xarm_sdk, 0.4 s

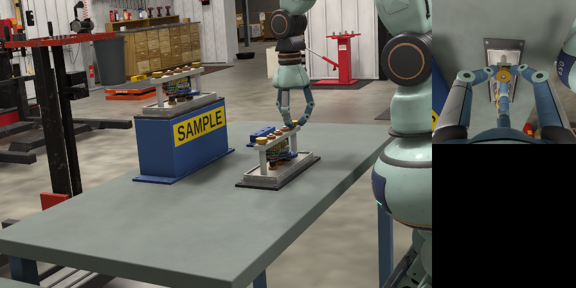R 251 -152 113, 0 0 -100, -63 78 0, 25, tips 0 -21 148, 17 10 147, -18 10 147. Base. Camera 262 1411 438, 12 -96 -23, -99 -11 -8
arm.set_servo_cartesian([251.4, -151.7, 113.0, 180.0, 0.1, -141.0])
arm.set_gripper_position(149)
arm.move_thumb(0.0, -20.6, 147.6)
arm.move_index(17.5, 10.2, 147.3)
arm.move_middle(-17.7, 10.4, 147.3)
base.move(0.0, 0.0, 0.0)

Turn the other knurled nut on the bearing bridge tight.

arm.set_servo_cartesian([251.1, -151.9, 112.2, 180.0, 0.1, -175.4])
arm.set_gripper_position(48)
arm.move_thumb(0.0, -12.3, 144.5)
arm.move_index(9.3, 5.5, 143.6)
arm.move_middle(-8.7, 4.7, 143.2)
